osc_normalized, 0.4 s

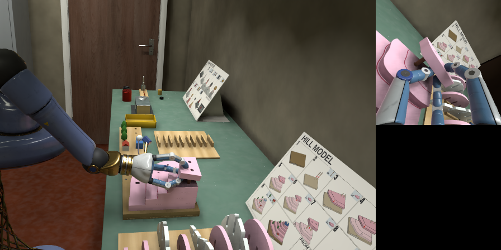R 584 -317 136, 99 -9 -13, -4 -93 37, 16, tips 0 -15 143, 21 9 147, -10 2 142. Base. Camera 389 -1132 617, 22 90 -36, 98 -20 9

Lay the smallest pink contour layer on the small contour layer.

[0.001, 0.006, -0.028, -0.093, 0.021, 0.009, 0.98, 0.000, 0.000, 0.000, -0.007, 0.011, -0.002, -0.005, -0.011, 0.000, 0.000, 0.000, 0.000]
